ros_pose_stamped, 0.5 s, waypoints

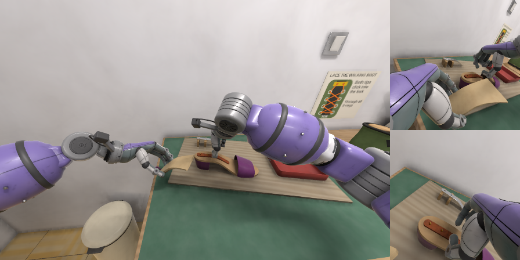R 600 -107 78, 4 7 -100, 98 -20 3, 10, tips 18 29 107, 18 65 108, 6 44 75, -10 40 66. L 543 61 74, -30 -73 -62, -92 38 0, 44, tips 15 -16 124, 21 -76 126, 4 -75 125, -13 -72 121. Base. Camera 221 -7 368, 88 -7 -46, -8 -100 0
right_pose: {position: {x: 0.5995, y: -0.1068, z: 0.0784}, orientation: {x: -0.775, y: -0.631, z: -0.037, w: 0.013}}
right_gripper: {position: 0.0102}
right_thumb: {thumb_x: 0.0177, thumb_y: 0.0291, thumb_z: 0.1067}
right_index: {index_x: 0.0177, index_y: 0.0650, index_z: 0.1077}
right_middle: {middle_x: 0.0062, middle_y: 0.0436, middle_z: 0.0746}
right_ring: {ring_x: -0.0099, ring_y: 0.0404, ring_z: 0.0662}
left_pose: {position: {x: 0.5429, y: 0.0608, z: 0.0741}, orientation: {x: 0.498, y: -0.748, z: 0.244, w: 0.364}}
left_gripper: {position: 0.0441}
left_thumb: {thumb_x: 0.0146, thumb_y: -0.0164, thumb_z: 0.1243}
left_index: {index_x: 0.0205, index_y: -0.0757, index_z: 0.1256}
left_middle: {middle_x: 0.0038, middle_y: -0.0754, middle_z: 0.1253}
left_ring: {ring_x: -0.0128, ring_y: -0.0721, ring_z: 0.1213}
base: {forward: 0.0000, left: 0.0000, turn_left: 0.000}

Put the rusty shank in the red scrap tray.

right_pose: {position: {x: 0.6015, y: -0.1010, z: 0.0784}, orientation: {x: -0.775, y: -0.632, z: -0.010, w: -0.013}}
right_thumb: {thumb_x: 0.0176, thumb_y: 0.0292, thumb_z: 0.1060}
right_index: {index_x: 0.0177, index_y: 0.0647, index_z: 0.1076}
right_middle: {middle_x: 0.0061, middle_y: 0.0430, middle_z: 0.0743}
right_ring: {ring_x: -0.0099, ring_y: 0.0404, ring_z: 0.0658}
left_pose: {position: {x: 0.5427, y: 0.0601, z: 0.0738}, orientation: {x: 0.497, y: -0.748, z: 0.242, w: 0.366}}
left_gripper: {position: 0.0298}
left_thumb: {thumb_x: 0.0151, thumb_y: -0.0374, thumb_z: 0.1202}
left_index: {index_x: 0.0202, index_y: -0.0624, index_z: 0.1233}
left_middle: {middle_x: 0.0041, middle_y: -0.0694, middle_z: 0.1239}
left_ring: {ring_x: -0.0125, ring_y: -0.0700, ring_z: 0.1208}
base: {forward: -0.0004, left: 0.0000, turn_left: 0.000}
